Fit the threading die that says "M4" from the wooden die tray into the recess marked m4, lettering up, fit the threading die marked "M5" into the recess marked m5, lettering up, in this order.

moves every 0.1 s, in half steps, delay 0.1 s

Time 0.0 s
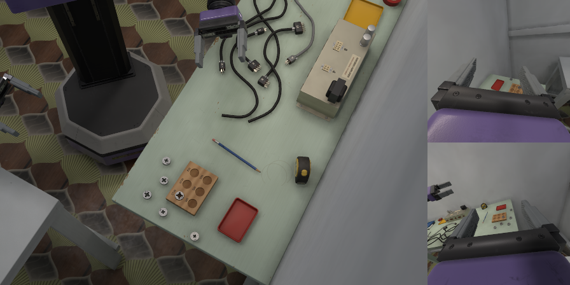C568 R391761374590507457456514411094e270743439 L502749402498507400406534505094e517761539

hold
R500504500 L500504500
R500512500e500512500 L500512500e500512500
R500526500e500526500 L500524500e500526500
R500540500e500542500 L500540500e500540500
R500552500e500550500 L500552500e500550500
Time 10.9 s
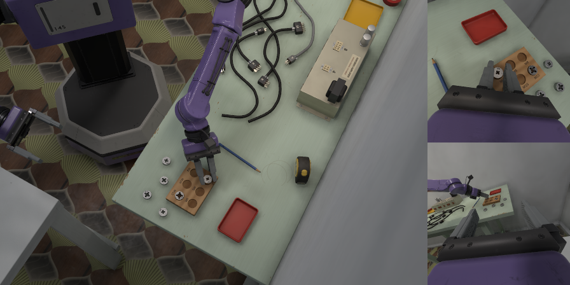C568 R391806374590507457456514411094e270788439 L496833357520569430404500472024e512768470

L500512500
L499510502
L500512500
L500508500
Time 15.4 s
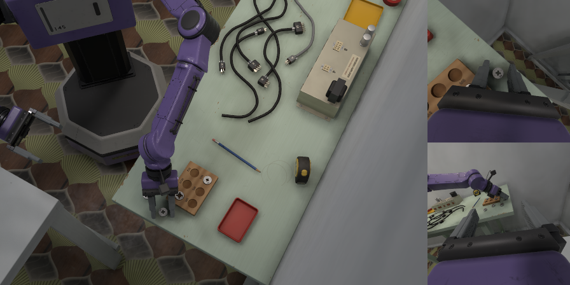C568 R391806374590507457456514411094e270788439 L465838334504578437400500493041e489776445

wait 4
L500500500500500500494
hold
hold
L502488501
L502476501
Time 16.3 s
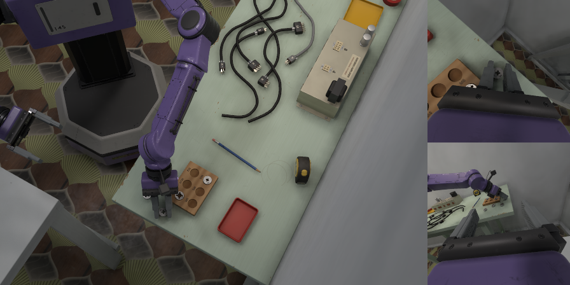C568 R391806374590507457456514411094e270788439 L465838334504578437400500493024e489776445

L509458505500496500500
L518450509500494500500
L540450522500490500500
L563458534500490500500
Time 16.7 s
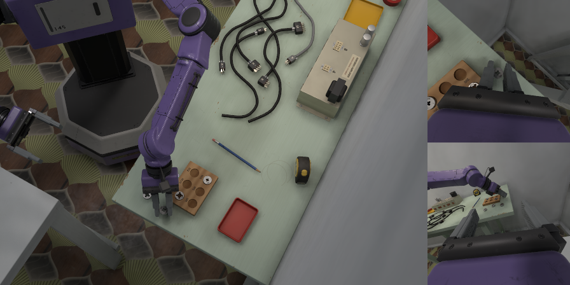C568 R391806374590507457456514411094e270788439 L466833334505578437400500492024e490773446

L586474546500488500500
L597488552500488500500
L593504550502488501500
L583514545502488501500
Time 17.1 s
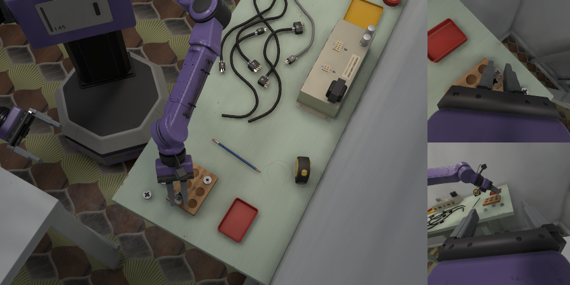C568 R391806374590507457456514411094e270788439 L478828341509577437401500485024e498768454

L560524532502490501500
L539530521500490500500
L519528510
L509522505
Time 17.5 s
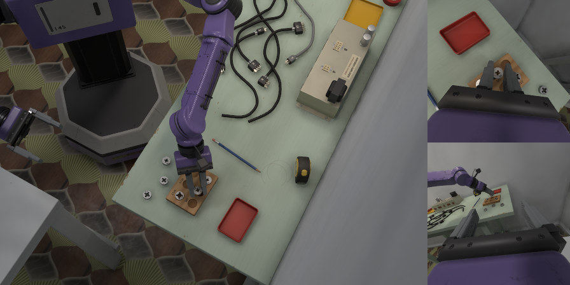C568 R391806374590507457456514411094e270788439 L489830347512578438402499480024e505769460

L504512502500498500500
hold
hold
hold
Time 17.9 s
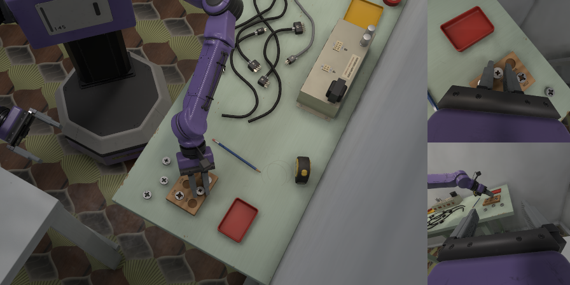C568 R391806374590507457456514411094e270788439 L491834348514578438403499477024e505770460

hold
L498500499
L497502501
L497504501
L499506502
L500508500
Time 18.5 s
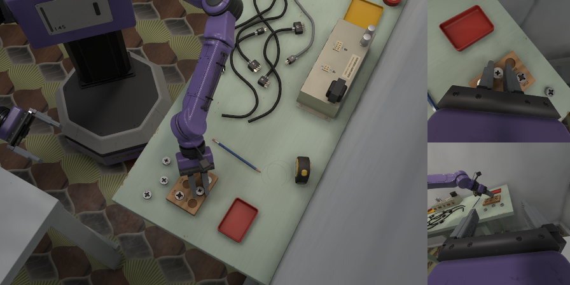C568 R391806374590507457456514411094e270788439 L491834348514578439403499477024e505770460

L500510500
L500510500
L500508500
hold
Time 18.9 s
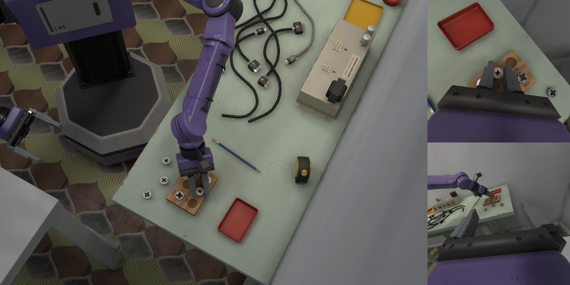C568 R391806374590507457456514411094e270788439 L491836348514578439403499477024e505770460

hold
hold
L500506500500500500510
L500506500500500500507
hold
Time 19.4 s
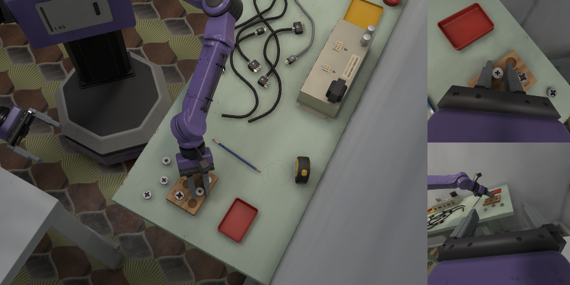C568 R391806374590507457456514411094e270788439 L490836348514577438403500477034e505770460

L500506500502500501500
L500498500
L500484500
L498466504
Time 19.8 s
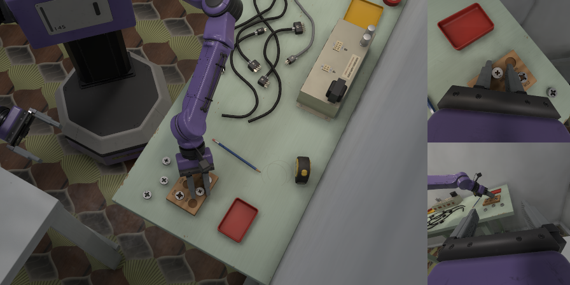C568 R391806374590507457456514411094e270788439 L491836348514578439403500477031e505770460

L498446508
L495432522
L493420539
L490420552500500500539
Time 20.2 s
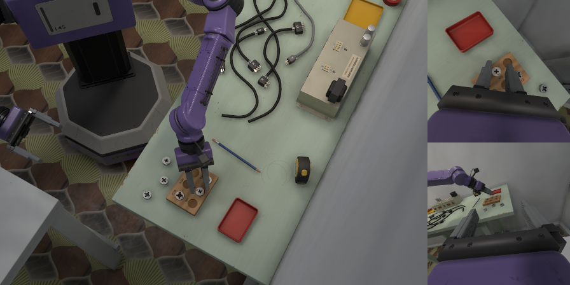C568 R391806374590507457456514411094e270788439 L490827350514578439403500477031e505767462

L488428555
L489444551
L492458541
L495474527
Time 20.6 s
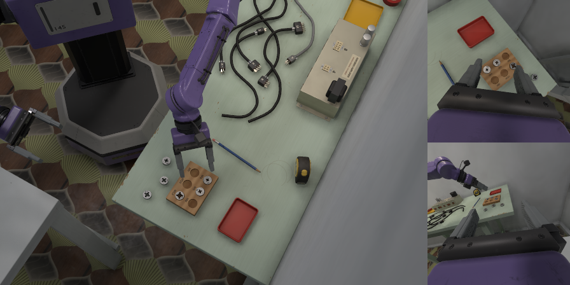C568 R391806374590507457456514411094e270788439 L488815359514577438403500478070e508761470

L497486514
hold
hold
hold
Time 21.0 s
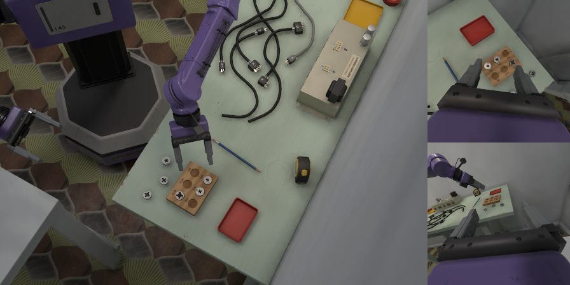C568 R391806374590507457456514411094e270788439 L487813361514578438403500477070e509759473

hold
hold
hold
hold
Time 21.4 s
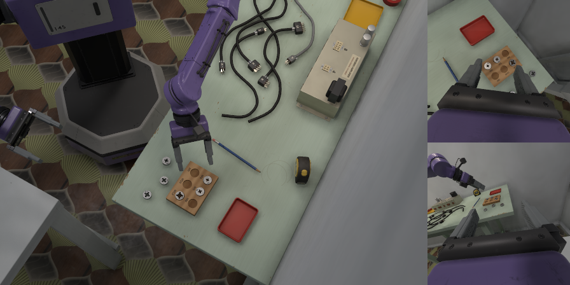C568 R391806374590507457456514411094e270788439 L487813361514578439403500477070e509759473

hold
hold
hold
hold
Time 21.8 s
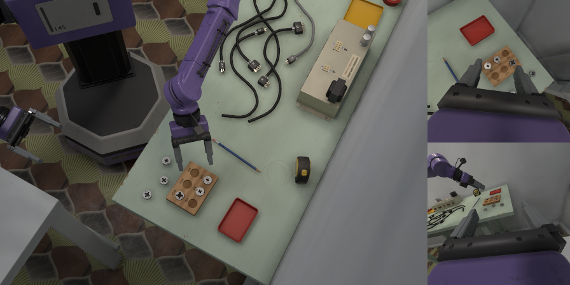C568 R391806374590507457456514411094e270788439 L487813361514578439403500477070e509759473

done
